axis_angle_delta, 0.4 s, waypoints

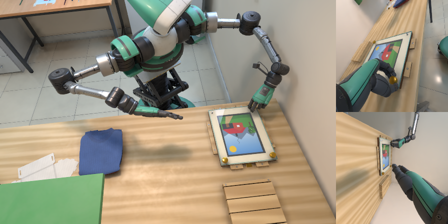R 497 -293 189, 76 -12 -64, 17 99 2, 30, tips 55 104 74, 27 144 97, 5 153 102, -18 145 97, -40 123 85. L 590 217 36, 0 2 -100, -21 98 2, 19, tips 16 -29 124, 24 -63 124, 6 -64 125, -10 -43 56, -22 -42 51. Base. Camera 877 -461 922, -49 28 -82, 58 82 -6

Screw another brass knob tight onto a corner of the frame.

right position: 0.0 0.0 0.0; gripper: 3.0; thumb: 0.0 0.0 0.0; index: 0.0 0.0 0.0; middle: 0.0 0.0 0.0; ring: 0.0 -0.1 0.0; little: 0.0 0.1 -0.1
left position: 0.0 0.0 0.1; rotation: 0.01 -0.01 1.00 43.2; gripper: 2.6; thumb: 0.0 0.3 0.0; index: 0.0 -0.3 0.0; middle: 0.0 -0.4 0.0; ring: 0.0 0.0 0.0; little: 0.0 0.0 0.0
base: 0.0 0.0 0.0
